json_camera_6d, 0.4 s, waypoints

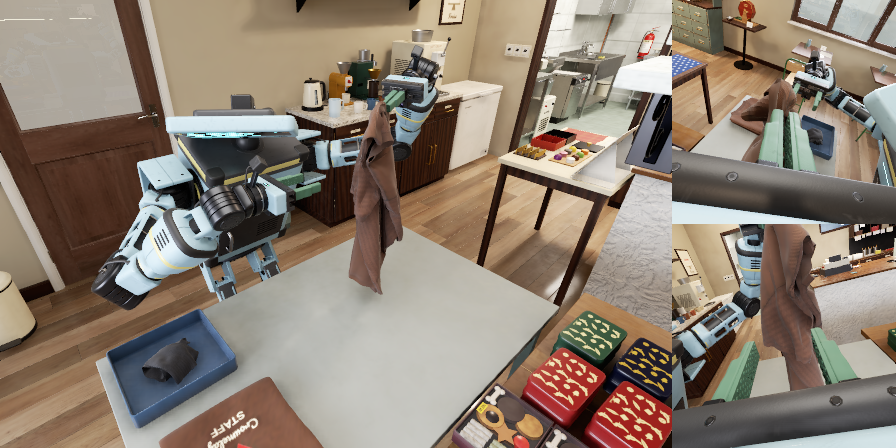R -67 -94 854, 76 -30 58, 65 40 -65, 56. L 127 -292 916, -54 64 -55, -83 -29 48, 4. Base. Camera 1649, 0 -86 -51
{"right": {"position": [-0.067, -0.094, 0.854], "rotation": [0.034, -0.866, -0.498, 0.653, 0.397, -0.645], "gripper": 0.056}, "left": {"position": [0.127, -0.292, 0.916], "rotation": [-0.145, -0.714, -0.684, -0.827, -0.292, 0.480], "gripper": 0.004}, "base": [0.000, 0.000, 0.000]}

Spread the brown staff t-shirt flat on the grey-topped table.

{"right": {"position": [-0.012, -0.114, 0.871], "rotation": [0.034, -0.867, -0.497, 0.697, 0.376, -0.610], "gripper": 0.046}, "left": {"position": [0.127, -0.293, 0.916], "rotation": [-0.144, -0.716, -0.683, -0.826, -0.293, 0.481], "gripper": 0.004}, "base": [0.000, 0.000, 0.000]}
